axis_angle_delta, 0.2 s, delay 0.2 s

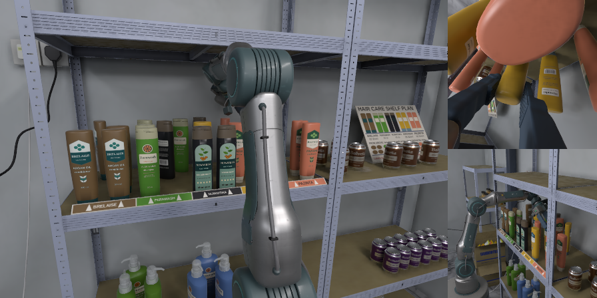R 578 -187 1225, 24 -64 -73, 94 35 0, 39. Base. Camera -299 192 1333, 93 -28 -22, -29 -96 1

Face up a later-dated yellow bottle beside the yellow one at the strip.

position: -2.0 -1.4 0.0; rotation: -0.02 0.02 -1.00 15.9; gripper: 0.0
